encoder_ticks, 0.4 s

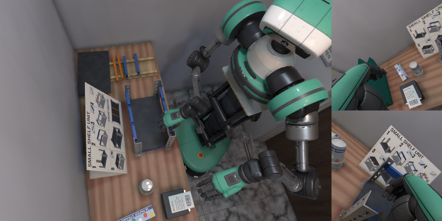R joints 27 5 -55 105 -11 -97 61, 430 47 213, 7 0 -100, 99 -14 7, 32, tips 16 22 126, 21 68 126, 4 68 125, -12 69 121, -27 71 109. L joints 15 60 16 128 62 -100 25, 399 347 434, 0 0 -100, -100 0 0, 96, tips 15 12 123, 21 -106 124, 4 -106 125, -13 -107 122, -28 -104 102. Torso joints 435. Base. Camera 671 336 1228, -24 -34 -91, -93 36 10
2360,2107,1418,3243,1920,944,2740,32,16,22,126,21,68,126,4,68,125,-12,69,121,-27,71,109,2218,2729,2225,3502,2757,914,2337,96,15,12,123,21,-106,124,4,-106,125,-13,-107,122,-28,-104,102,435,0,0,2048

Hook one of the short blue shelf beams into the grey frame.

2360,2108,1417,3243,1918,945,2741,28,15,25,125,21,69,126,4,69,125,-12,69,122,-28,70,109,2217,2728,2226,3502,2756,914,2337,96,15,12,123,21,-106,124,4,-106,125,-13,-107,122,-28,-104,102,435,0,0,2048
